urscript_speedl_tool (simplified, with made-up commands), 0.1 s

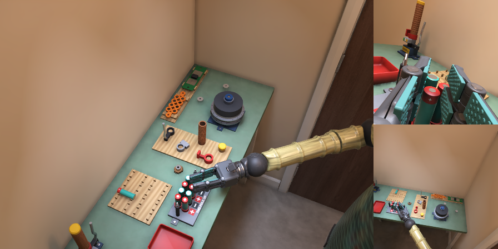R 29 1099 668, -94 0 -33, -33 1 94, 25. Base. Camera 1195, 0 76 65, 100 0 0

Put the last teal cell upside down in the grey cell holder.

speedl(in_tool([0.121, 0.017, 0.027, -0.30, -0.27, 0.14]), a=5)
rq_move(199)
set_base([0.000, 0.000, 0.00])
